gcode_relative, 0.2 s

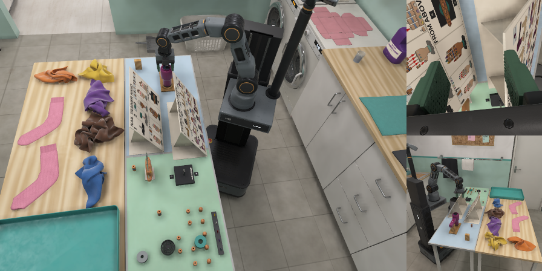R 107 -444 311, 0 -1 -100, -42 91 -1, 63. Base. Camera 1166 -5 1347, -56 -10 -83, -27 96 7

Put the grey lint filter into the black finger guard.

M100 (base) 4.6 0.0 0.1
